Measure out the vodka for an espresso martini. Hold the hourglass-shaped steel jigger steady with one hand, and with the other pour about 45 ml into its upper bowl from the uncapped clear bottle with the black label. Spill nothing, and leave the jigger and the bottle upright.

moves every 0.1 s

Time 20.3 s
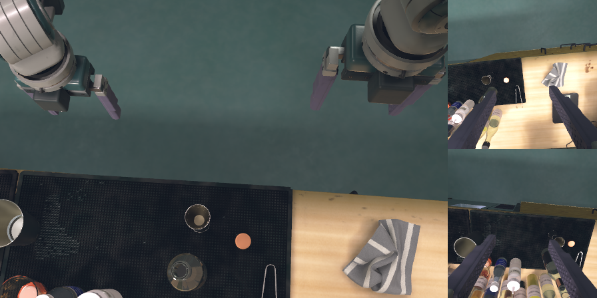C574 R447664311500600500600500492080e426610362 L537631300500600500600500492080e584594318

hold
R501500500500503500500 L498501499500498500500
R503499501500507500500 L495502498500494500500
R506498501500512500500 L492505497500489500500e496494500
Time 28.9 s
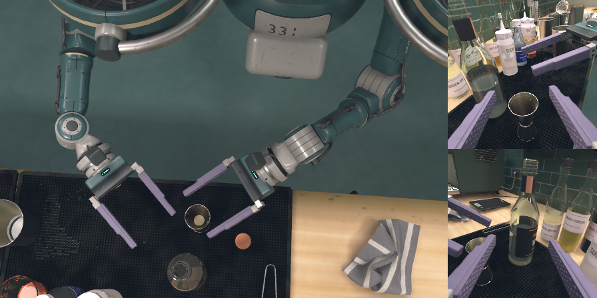C574 R466719273564521426424500435080e432702373 L485722281419534452450500586080e576716343

hold
hold
R504503495 L497510498
R507505489 L494520496501499500500e489504507
R512506483 L493531495e483506512
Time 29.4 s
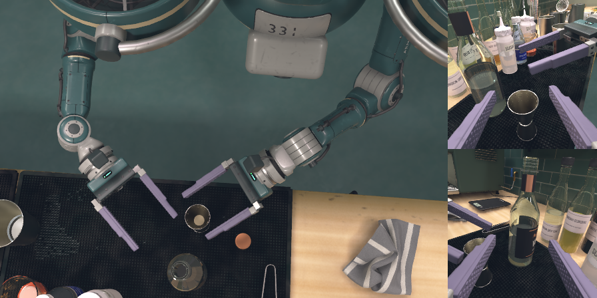C574 R467720271564521426424500435080e433702371 L484726280419534452449500586080e574716344

R513506481 L494537496e483506513
R514505482 L496538498e488504510
R512505484501501500500 L498534499e493502505
R510504488 L499525500
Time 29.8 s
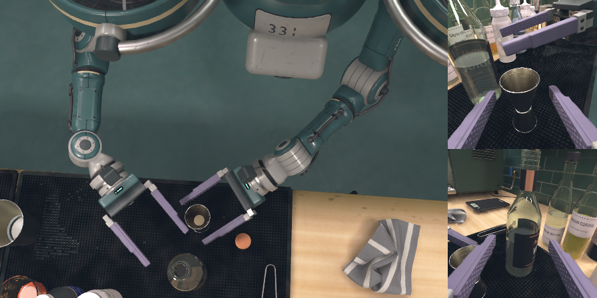C574 R473722265564521426424500435080e437704364 L482739279419534452449499586080e569718348

R507503492 L500518500
R503501496 L501509499
hold
hold
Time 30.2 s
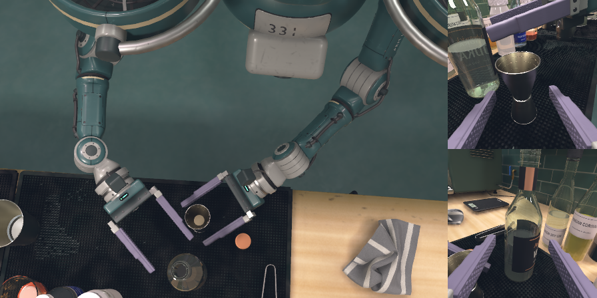C574 R474723262563521425424501435080e439704362 L482744279419534452449500586080e569718348

hold
R504502495 L500500500500500500460
R509503489 L500500500500500500460
R515505482 L500500500500500500460
R517505479 L500500500500500500460
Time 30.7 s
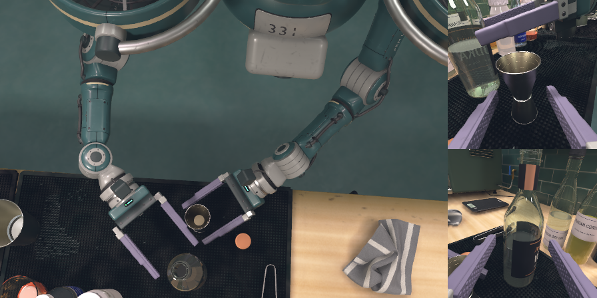C574 R477724259563521426424501435080e442705359 L482744279419534452449500586068e569718348

R518506479 L500500500500500500460
R516506481 L500500500500500500460
R513505485 L500500500500500500460
R509503489 L500500501500500500460
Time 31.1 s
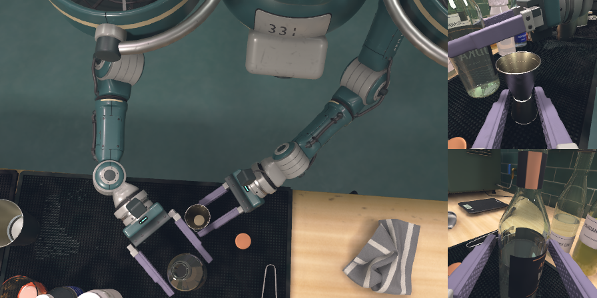C574 R483726252564521426424501435080e449705351 L482744279419534452449500586037e569718348

hold
R501501498
hold
R500500500500500500460
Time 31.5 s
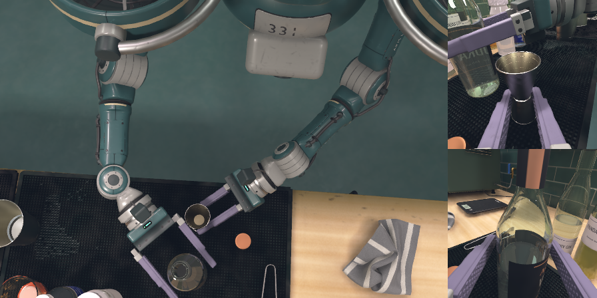C574 R485726250563521426424500435080e450705350 L482744279419534452449500586029e569718348

R500500500500500500460
R500500500500500500460
hold
R500500500500500500460
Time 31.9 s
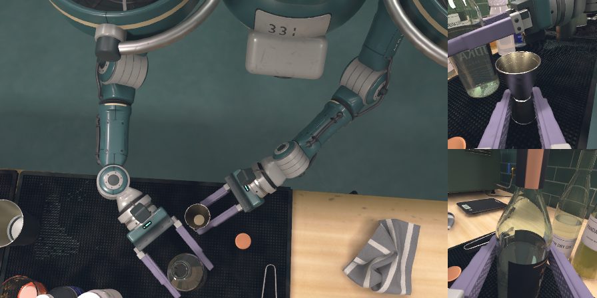C574 R485726250563521426424501435067e450705350 L482744279419534452449500586029e569718348

R500500500500500500490
R500500500500500500490
R500500500500500500490
hold
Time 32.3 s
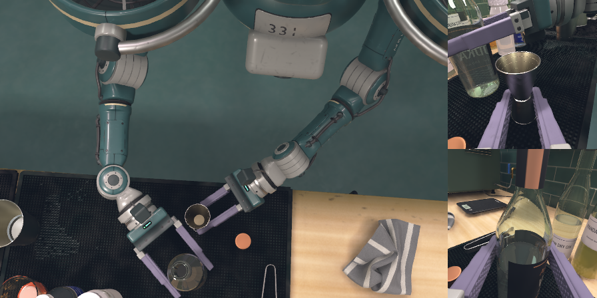C574 R485726250563521426424501435067e450705349 L482744279419534452449500586029e569718348

hold
hold
hold
hold
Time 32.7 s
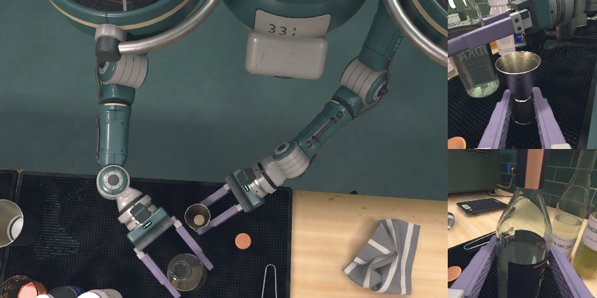C574 R485726250563521426424501435067e450705349 L482744279419534452449500586029e569718348

R497492501
R494484503500501501500
R486478505496504505500
R481479507492506509500 L499500499
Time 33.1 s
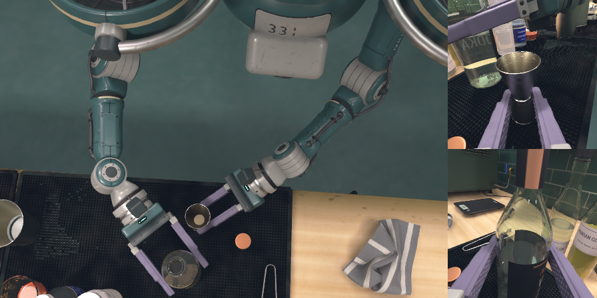C574 R482722251561522424422498437067e446703352 L482744279419534452449500586029e569718348

R479486509490508512500
R479491509490509514500
R479496509490510515500
R480497509490510515500
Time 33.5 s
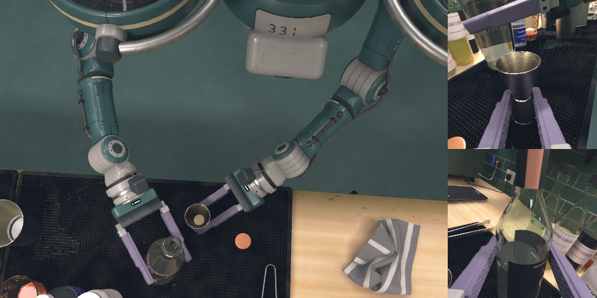C574 R473719255545522413418473450067e438702361 L482744279419534452449500586029e569718348

R483498508492508513500e488495515
R486497507493507511500
R486498506494507510500
R484500507493509513500
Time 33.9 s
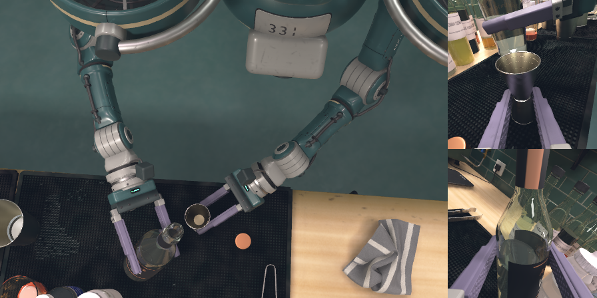C574 R467719258533519408419456462067e436703367 L482744279419534452449500586029e569718348

R481502508493510515500
R479503509494511517500
R479504509494510517500
R481504509494509518500
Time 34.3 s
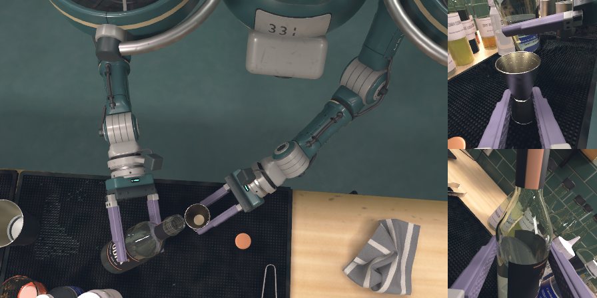C574 R460720262515517403426436477067e443713374 L482744279419534452449500586029e569718348

R482505509494508518500
R484505509495508519500
R486506508496506520500
R488506507496504520500
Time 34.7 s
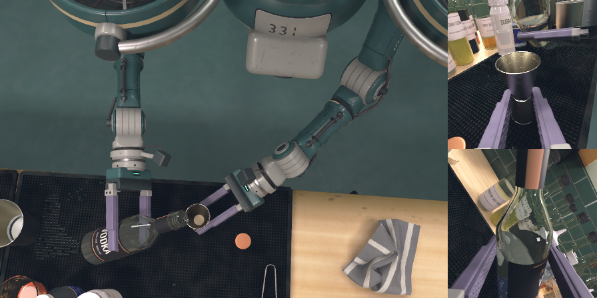C574 R454723265502512401443418488067e450719380 L482744279419534452449500586029e569718348

R490506507496503520500
R493506506496502519500
R495505505497501518500
R497503503497500516500
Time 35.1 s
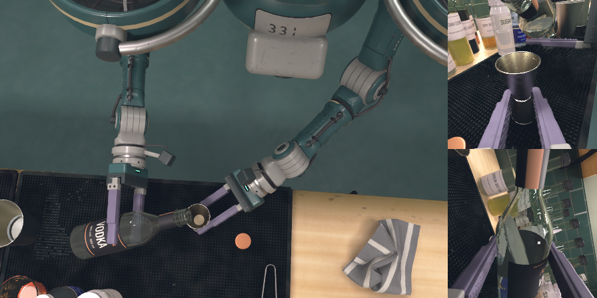C574 R451725268497508400465407494067e453721383 L482744279419534452449500586029e569718348

R498503502498500514500
R500503501498500512500
R501502501499500510500
R501501500499500507500
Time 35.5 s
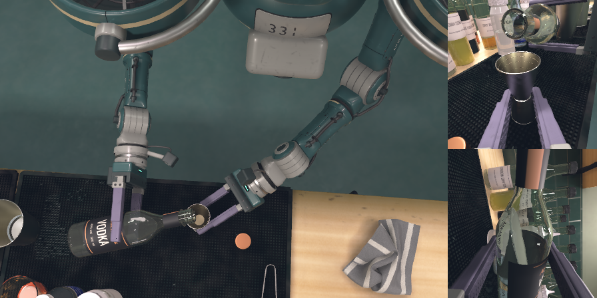C574 R451727268497505400479402496067e455721384 L482744279419534452449500586029e569718348

R501499500499500505500
hold
hold
hold
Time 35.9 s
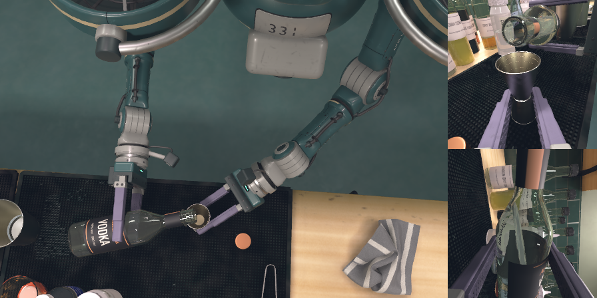C574 R451727268496504400482402497067e455722384 L482744279419534452449500586029e569718348

hold
hold
R500497500499499503500
R500495500499499505500
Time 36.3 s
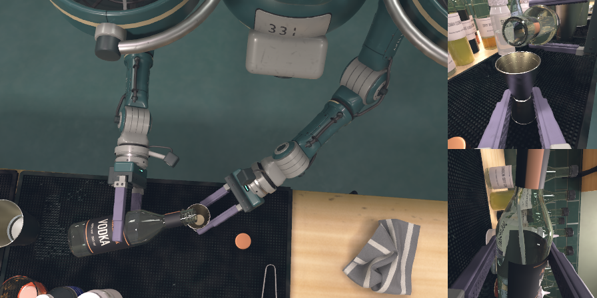C574 R451727268497504400484401497067e455722384 L482744279419534452449500586029e569718348

R499493500499500506500
R499493499499500506500
R499494500498500505500
R500495500498500505500
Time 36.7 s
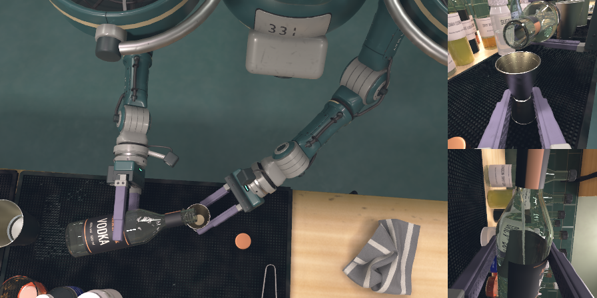C574 R451725269497502400491400498067e455721384 L482744279419534452449500586029e569718348

R500495500499500504500
R500495499499500503500
R499496499500500503500
R500496500
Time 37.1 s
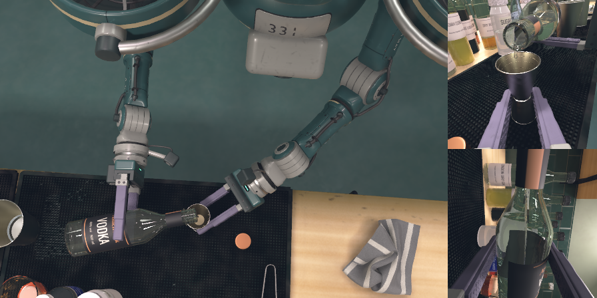C574 R451724268497501400495400499067e455722384 L482744279419534452449500586029e569718348

R500497500
hold
hold
hold
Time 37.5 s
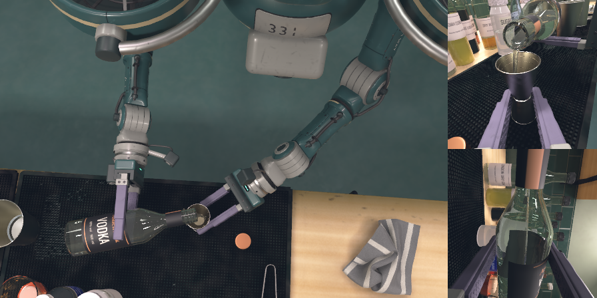C574 R451723269497501400495400499067e455721384 L482744279419534452449500586029e569718348

hold
hold
hold
hold
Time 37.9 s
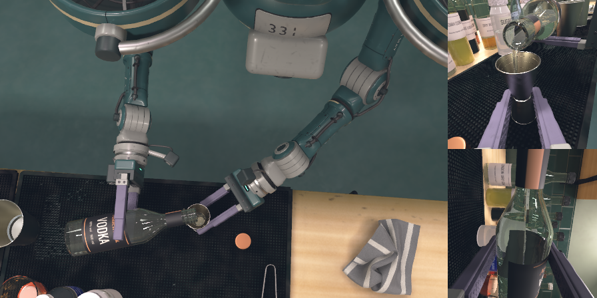C574 R451723269497501400495400499067e455721384 L482744279419534452449500586029e569718348

hold
hold
hold
hold
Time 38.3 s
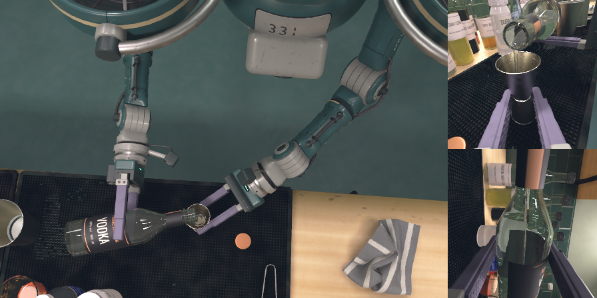C574 R451723269497501400495400499067e455721384 L482744279419534452449500586029e569718348

hold
hold
hold
hold
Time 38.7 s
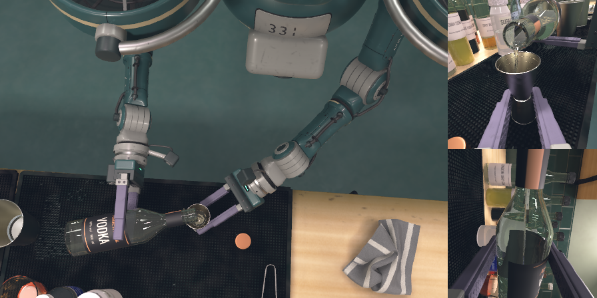C574 R451723269497502400495400499067e455721384 L482744279419534452449500586029e569718348

hold
hold
hold
hold
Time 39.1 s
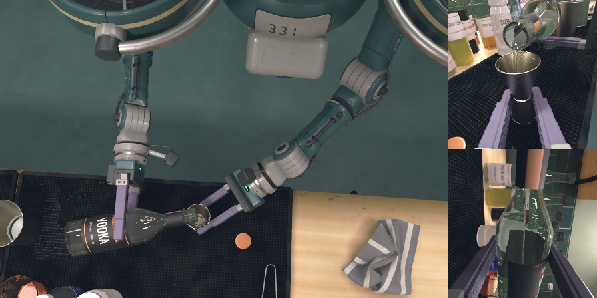C574 R451723269497502400495400499067e455721384 L482744279419534452449500586029e569718348

hold
hold
hold
hold
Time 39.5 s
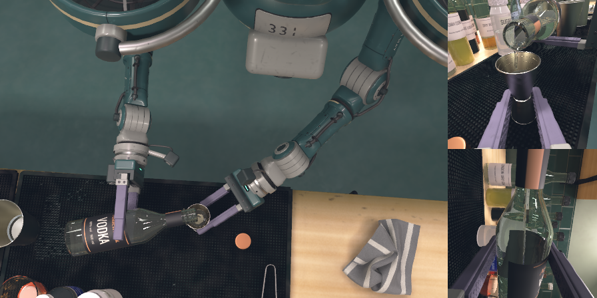C574 R451723269497501400495400499067e455721384 L482744279419534452449500586029e569718348

hold
hold
hold
R500498500499500501500
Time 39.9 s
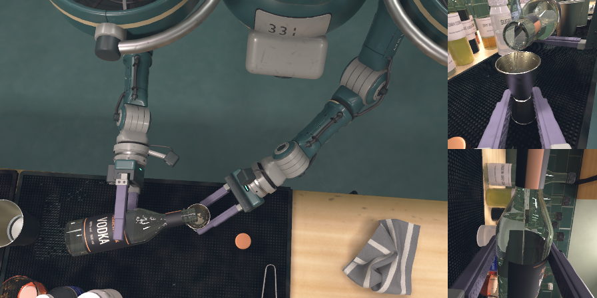C574 R451723269497501400495400499067e455721384 L482744279419534452449500586029e569718348

R500497500499500502500
hold
hold
R499498499
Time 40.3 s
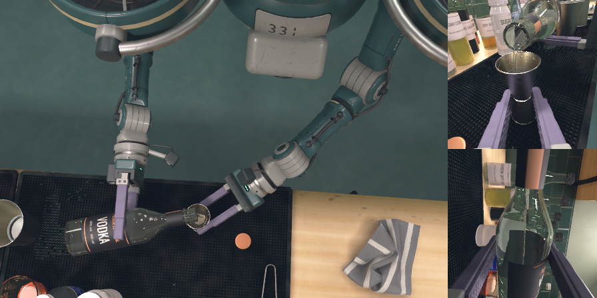C574 R451723269497501400496400499067e455722384 L482744279419534452449500586029e569718348

hold
hold
hold
hold
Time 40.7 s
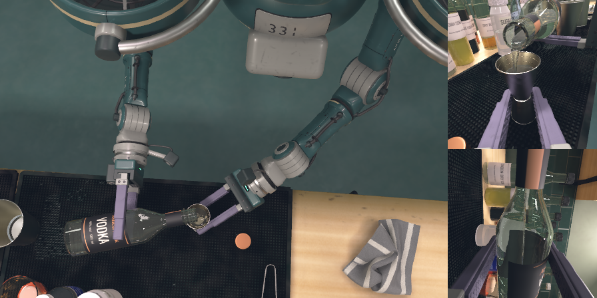C574 R451723269497501400496400499067e455721384 L482744279419534452449500586029e569718348

hold
hold
hold
hold
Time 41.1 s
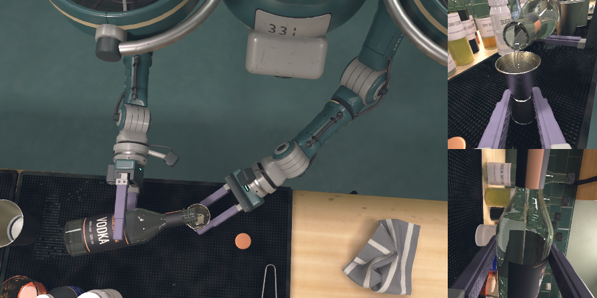C574 R451723269497501400496400499067e455721384 L482744279419534452449500586029e569718348

hold
hold
hold
hold
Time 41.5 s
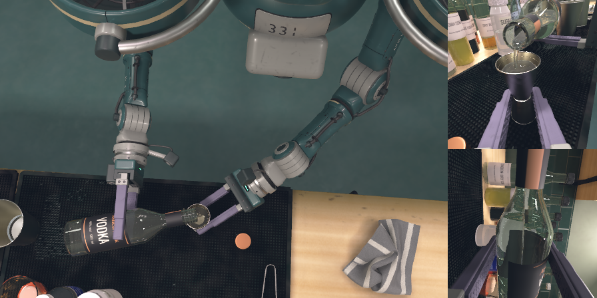C574 R451723269497501400496400499067e455721384 L482744279419534452449500586029e569718348

hold
hold
hold
hold
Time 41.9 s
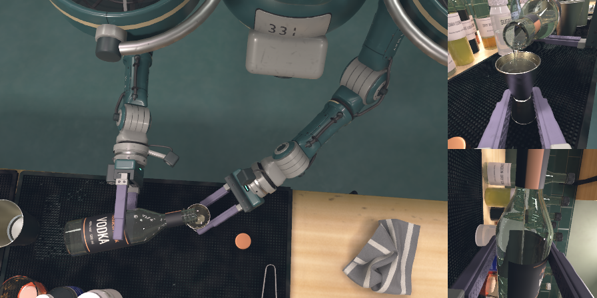C574 R451723269497501400496400499067e455721384 L482744279419534452449500586029e569718348

hold
hold
hold
hold
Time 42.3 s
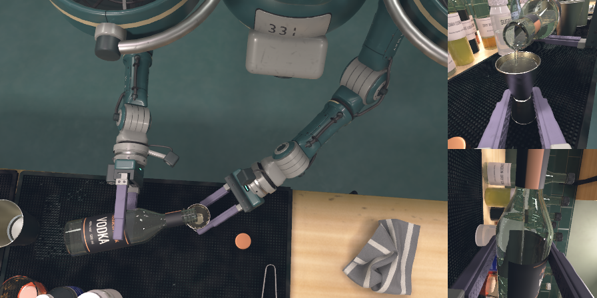C574 R451723269497501400496400499067e455721384 L482744279419534452449500586029e569718348

hold
hold
hold
hold
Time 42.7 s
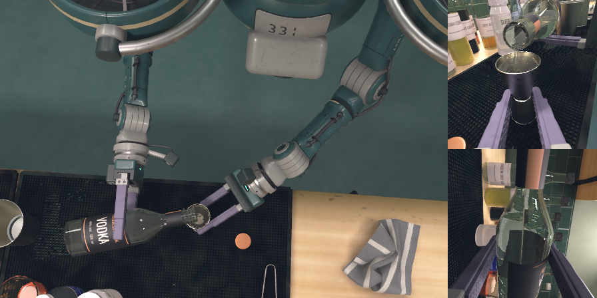C574 R451723269497501400496400499067e455721384 L482744279419534452449500586029e569718348

hold
hold
hold
hold
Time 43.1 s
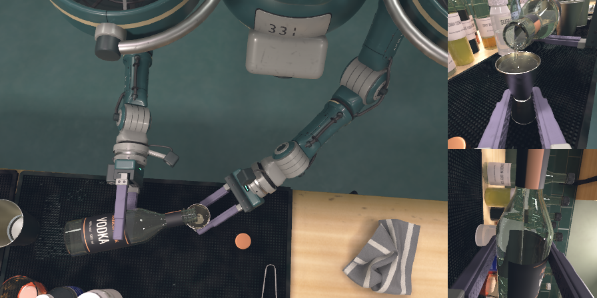C574 R451723269497501400496400499067e455721384 L482744279419534452449500586029e569718348

hold
R500505500501500495500
R500510500502500489500
R500511500502500488500
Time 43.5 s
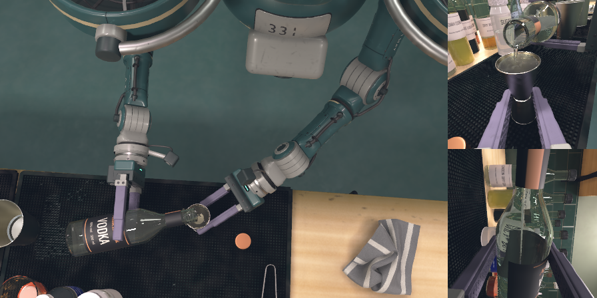C574 R451726269497503400487401497067e455722384 L482744279419534452449500586029e569718348

R500507499501500491500
R500503499
hold
R500499500500500500500
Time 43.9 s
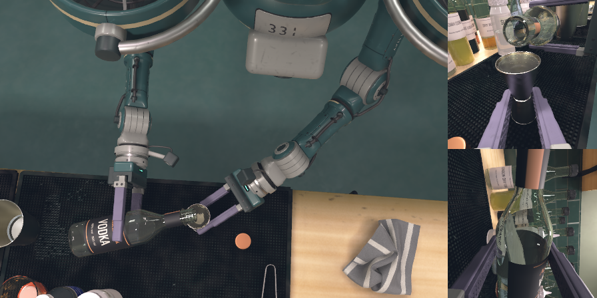C574 R451727268497504400481402497067e455722384 L482744279419534452449500586029e569718348

hold
hold
hold
hold
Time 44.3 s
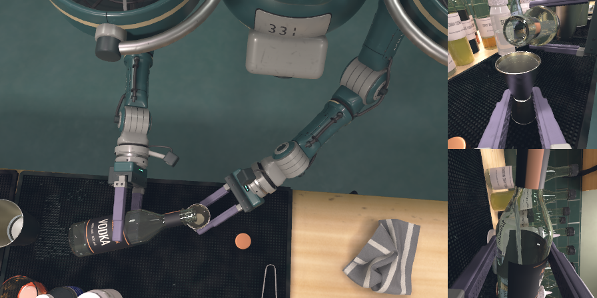C574 R451727269497504400481402496067e455722384 L482744279419534452449500586029e569718348

hold
hold
hold
hold
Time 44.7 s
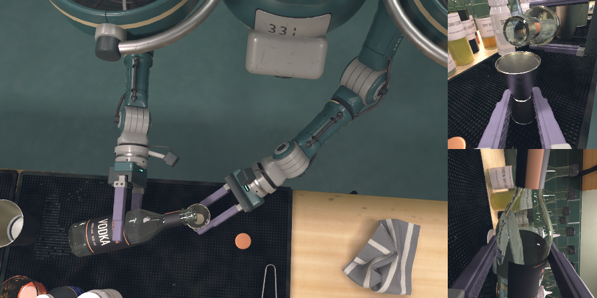C574 R451727269497504400481402496067e455722384 L482744279419534452449500586029e569718348

hold
hold
hold
hold
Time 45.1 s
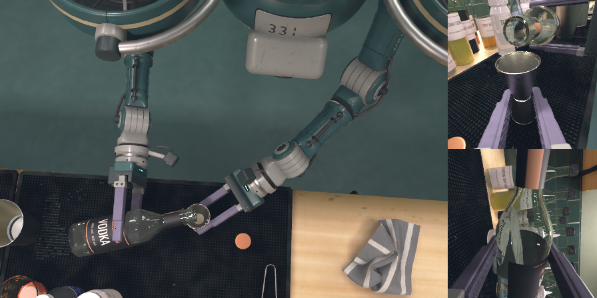C574 R451727269497504400481402496067e455722384 L482744279419534452449500586029e569718348

hold
hold
hold
hold
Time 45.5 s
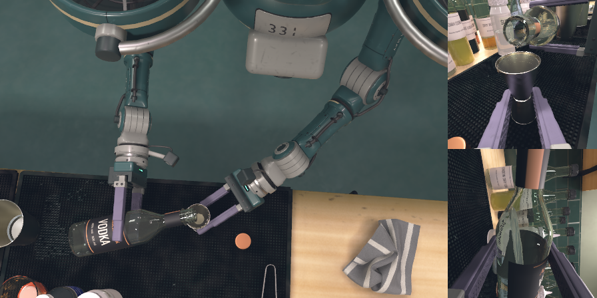C574 R451727269497504400481402496067e455722384 L482744279419534452449500586029e569718348

hold
hold
hold
hold
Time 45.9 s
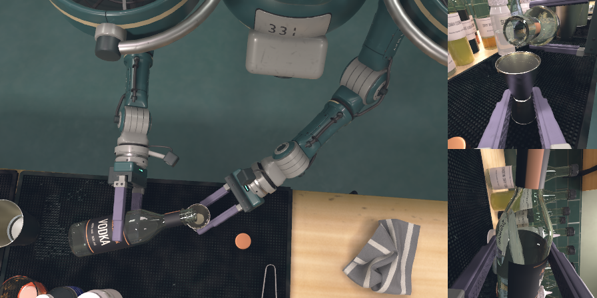C574 R451727269497504400481402496067e455722384 L482744279419534452449500586029e569718348

hold
hold
R499498499500500497500
R498496499501500493500
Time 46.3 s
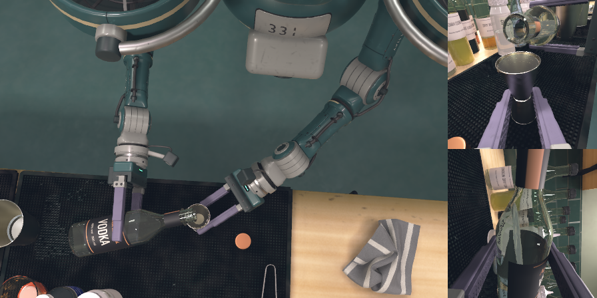C574 R451727269497505400478402496067e455722384 L482744279419534452449500586029e569718348

R499494498502500488500
R500493497502500484500
R502492495502500482500e492496495
R504491494503500482500
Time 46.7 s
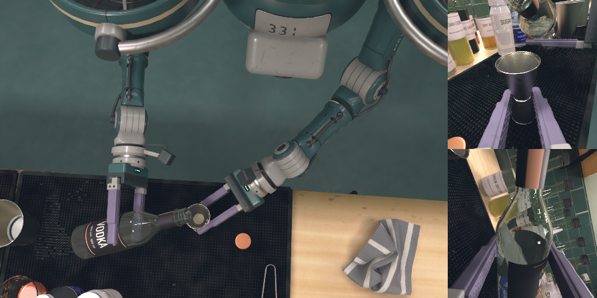C574 R451725268498508400460408493067e453720383 L482744279419534452449500586029e569718348

R506491493503499482500
R509492492503497482500 L500500499500500500540
R511492491503496482500 L500500499500500500540
R513492491504494482500 L500500499500500500540
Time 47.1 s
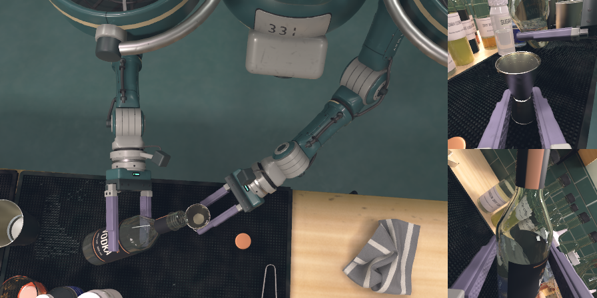C574 R455722264505514401437424486067e449718379 L482744279419534452449500586029e569718348

R515492491504493483500 L500500499500500500540
R516492490504492483500 L499500500500500500540
R517493490504491484500
R518493490505490484500
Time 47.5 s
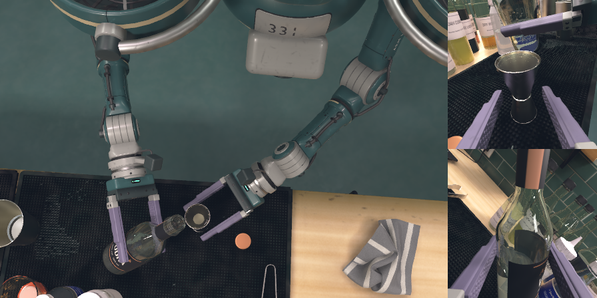C574 R461720261519517403424440475067e443713374 L482744279419534452449500586059e569718348

R519494490505490485500 L500499499
R520494490506490485500
R518496491506491487500
R512498491507492489500e490478481
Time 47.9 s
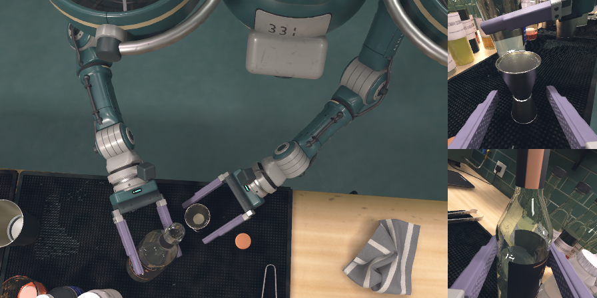C574 R470719257537520409418461459067e435702366 L482744279419534452449500586072e569718348

R512499491507492489500e504495484 L502499501
R516499491507491487500e514507484 L506497503
R521499491507490485500e518510482 L514494507
R520501491509490485500 L520490511
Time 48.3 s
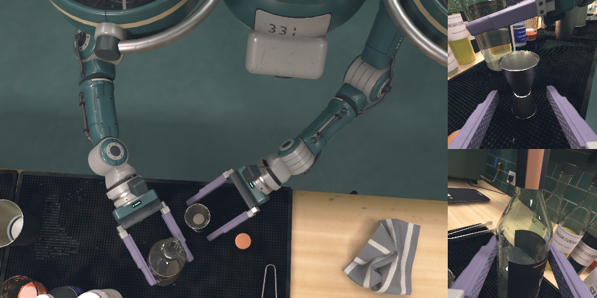C574 R475719254549521416418478447067e439703360 L485743280419534452449500586072e571719350

R519502492509491486500 L525485515
R516503492509493488500 L529481517e520511523
R515508493507495491500 L531479518e521509523
R513512493504497495500 L531478518e518507523
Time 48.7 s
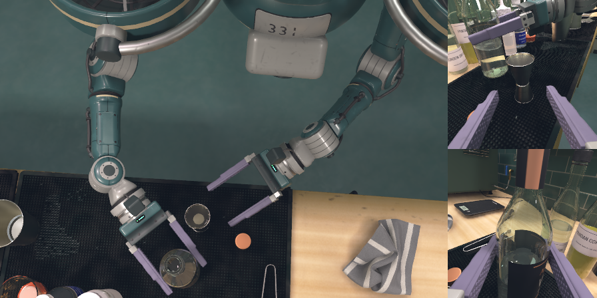C574 R482722251562522425423499436067e445703352 L497736288420535452449500586072e579723358

R511515494 L527479515e514505520
R506514496 L521483512e510503514
R502510498500500500500 L512489507e507502507
L505495503e504500502
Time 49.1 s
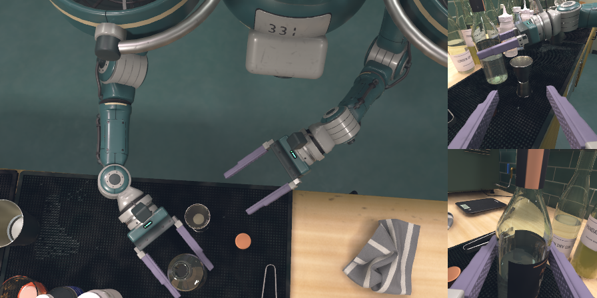C574 R485726250563521425423500436067e450705350 L504730292419534452449500586072e584725364

Le501500500
hold
L500500500
R500499500
